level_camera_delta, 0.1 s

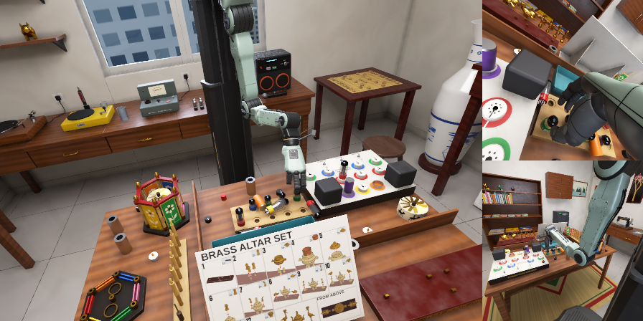R 161 710 829, 0 100 0, -3 0 -100, 48, tips 19 23 148, 31 89 149, 8 90 149, -13 48 80. Base. Camera 818, -6 56 82, 99 10 0

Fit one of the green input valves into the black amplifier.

R500508500500501500498t500503500i500498500m500497500r500500500 B500500500
